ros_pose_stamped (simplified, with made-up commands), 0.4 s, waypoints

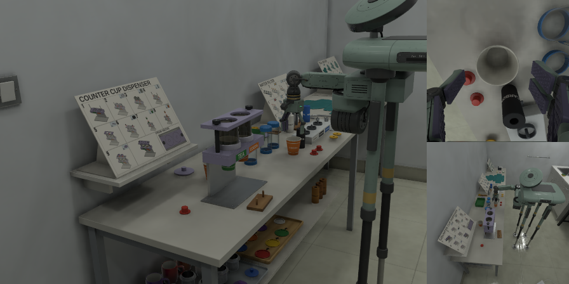R 551 -245 121, 0 0 -100, 96 -27 0, 90. Base. Camera -199 1611 682, 52 -80 -29, -84 -53 -4
pose: {position: {x: 0.5511, y: -0.2446, z: 0.1213}, orientation: {x: 0.796, y: 0.606, z: 0.000, w: 0.000}}
gripper: {position: 0.0900}
base: {forward: 0.0000, left: 0.0000, turn_left: 0.000}

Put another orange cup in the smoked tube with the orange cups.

pose: {position: {x: 0.5498, y: -0.2448, z: 0.0770}, orientation: {x: 0.793, y: 0.609, z: 0.000, w: 0.000}}
base: {forward: 0.0000, left: 0.0001, turn_left: 0.000}
